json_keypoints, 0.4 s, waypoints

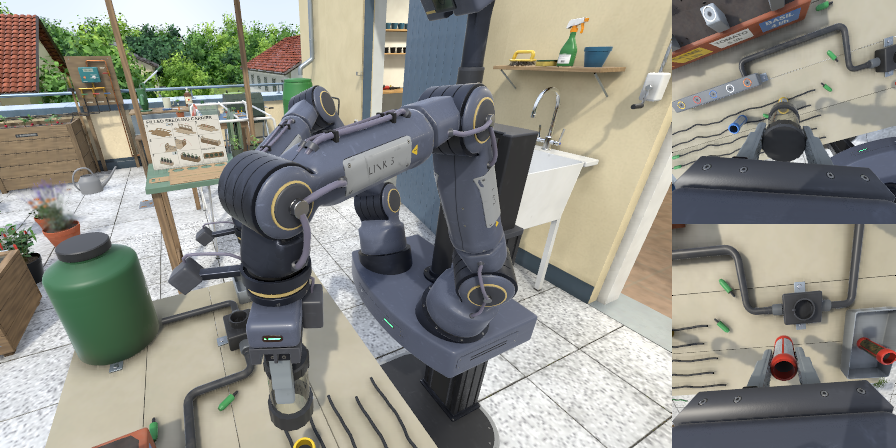R 468 18 959, 0 0 -100, 0 -100 0, 32. L 500 305 1053, 0 0 -100, -39 -92 0, 51. Base. Camera 563 584 1386, -38 -81 -45, -90 43 -1
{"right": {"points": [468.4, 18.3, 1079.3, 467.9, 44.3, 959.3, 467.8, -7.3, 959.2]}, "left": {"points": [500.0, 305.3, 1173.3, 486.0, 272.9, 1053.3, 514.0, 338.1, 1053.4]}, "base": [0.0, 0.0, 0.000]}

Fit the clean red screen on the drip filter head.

{"right": {"points": [517.9, -23.9, 1065.8, 517.8, -0.1, 945.8, 517.8, -47.7, 945.8]}, "left": {"points": [499.7, 305.1, 1173.8, 488.1, 278.6, 1053.7, 511.3, 332.6, 1053.9]}, "base": [-0.1, 0.1, 0.000]}
